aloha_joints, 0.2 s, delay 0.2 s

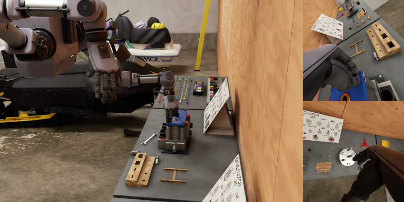R joints 1 118 97 -71 82 -137, 377 -456 1452, -40 23 -89, 71 -54 -46, 96, tips 15 -12 123, 26 105 124, 5 106 125, -16 106 122, -40 102 103. L joints 21 27 67 62 -89 -87, 484 394 990, 0 1 -100, -23 97 1, 5, tips 16 -37 124, 21 -58 125, 5 -56 125, -12 -42 56, -28 -40 51. Torso joints 698. Base. Camera 692 -1421 1753, -16 93 -33, 99 16 -2
[0.372, 0.474, 1.176, 1.074, -1.546, -1.519, 0.05, 0.016, -0.037, 0.124, 0.021, -0.058, 0.125, 0.005, -0.056, 0.125, -0.012, -0.042, 0.056, -0.028, -0.040, 0.051, 0.012, 2.064, 1.697, -1.231, 1.431, -2.397, 1.00, 0.015, -0.012, 0.123, 0.026, 0.105, 0.124, 0.005, 0.106, 0.125, -0.016, 0.106, 0.122, -0.040, 0.102, 0.103, 0.698, 0.000, 0.000, 0.000]

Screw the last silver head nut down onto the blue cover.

[0.636, 0.378, 0.788, 0.859, -1.804, -2.096, 0.08, 0.016, -0.036, 0.124, 0.022, -0.060, 0.125, 0.005, -0.057, 0.125, -0.012, -0.041, 0.056, -0.028, -0.039, 0.051, 0.013, 2.064, 1.697, -1.232, 1.432, -2.397, 1.00, 0.015, -0.012, 0.123, 0.026, 0.105, 0.124, 0.005, 0.106, 0.125, -0.016, 0.106, 0.122, -0.040, 0.102, 0.103, 0.698, 0.000, 0.000, 0.000]
